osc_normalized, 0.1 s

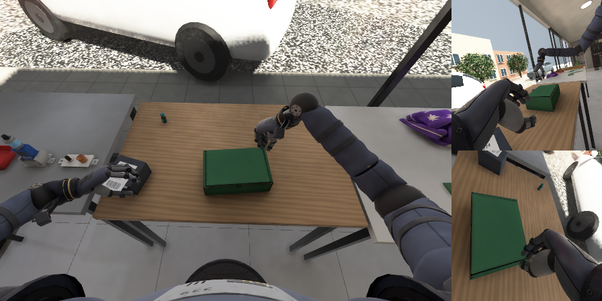R 543 -143 141, -14 -14 -98, 58 79 -20, 7, tips 15 36 125, 21 58 126, 4 58 125, -12 59 122, -27 61 109. L 383 292 149, 3 -76 -65, -57 52 -64, 34, tips 15 -22 124, 21 -71 126, 4 -72 125, -13 -72 122, -27 -74 109. Base. Head 0 54. Camera 124 0 706, 58 0 -81, 0 -100 0

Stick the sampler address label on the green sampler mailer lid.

[0.005, 0.003, 0.001, 0.000, 0.000, 0.000, 0.84, 0.000, 0.000, 0.000, 0.000, 0.000, 0.000, 0.000, 0.000, 0.000, 0.000, 0.000, 0.000, 0.000, 0.000, 0.000, -0.007, 0.108, -0.045, -0.011, -0.040, 0.111, 0.28, 0.000, 0.000, 0.000, 0.000, 0.000, 0.000, 0.000, 0.000, 0.000, 0.000, 0.000, 0.000, 0.000, 0.000, 0.000, 0.000, 0.000, 0.000, 0.000, 0.000]
